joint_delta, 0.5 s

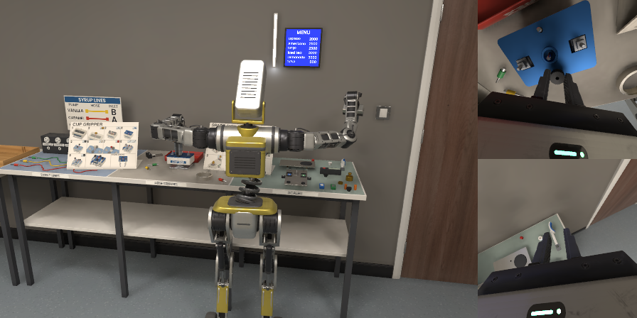R joints 78 62 -31 67 -127 87 8, 554 -587 1184, 65 -24 -72, -34 -94 0, 24. L joints 87 63 -85 72 -92 92 -29, 492 454 963, 0 0 -100, -61 -80 0, 26. Torso joints 416. Base. Camera -1668 -116 1591, 95 9 -29, 9 -100 1

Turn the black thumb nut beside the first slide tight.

L494502509504497501055474
